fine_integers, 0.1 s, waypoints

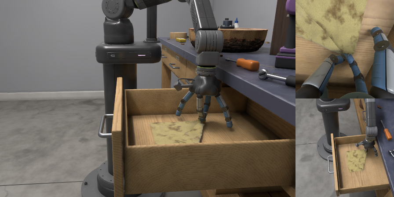R 498 281 637, 0 -1 -100, -79 62 0, 0, tips 0 2 145, 89 0 145, 5 13 148, -90 0 145. Camera 1273 22 953, -95 9 -30, 9 100 0
49815,28113,63676,13731,-28236,100,0,0,167,14510,8944,-10,14531,484,1252,14812,-8967,2,14534

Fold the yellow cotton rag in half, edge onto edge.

49723,27117,65676,12231,-28916,97,0,0,1418,13695,8935,-9,14538,19,-1228,13287,-8931,2,14550
